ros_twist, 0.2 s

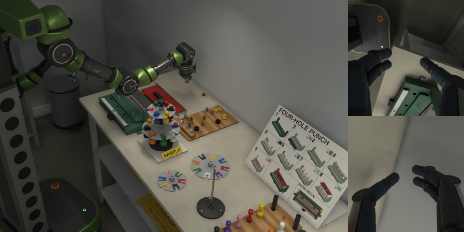R 816 -308 917, 74 31 -60, 58 19 80, 22, tips 0 -20 145, 12 19 146, -12 19 146. L 392 88 897, 0 0 -100, 100 -1 0, 49, tips 0 33 145, 12 -32 146, -12 -33 146. Base. Camera -719 -1515 2038, 62 53 -58, 66 -75 2

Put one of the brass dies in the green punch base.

right_twist: {linear: {x: -0.001, y: -0.066, z: -0.023}, angular: {x: 0.82, y: 0.12, z: -1.22}}
right_gripper: {position: 0.022}
right_thumb: {thumb_x: 0.000, thumb_y: 0.000, thumb_z: 0.000}
right_index: {index_x: 0.000, index_y: 0.000, index_z: 0.000}
right_middle: {middle_x: 0.000, middle_y: 0.000, middle_z: 0.000}
left_twist: {linear: {x: 0.000, y: 0.000, z: 0.000}, angular: {x: 0.00, y: 0.00, z: 0.00}}
left_gripper: {position: 0.049}
left_thumb: {thumb_x: 0.000, thumb_y: 0.000, thumb_z: 0.000}
left_index: {index_x: 0.000, index_y: 0.000, index_z: 0.000}
left_middle: {middle_x: 0.000, middle_y: 0.000, middle_z: 0.000}
cmd_vel: {linear: {x: 0.000, y: 0.000}, angular: {z: 0.00}}
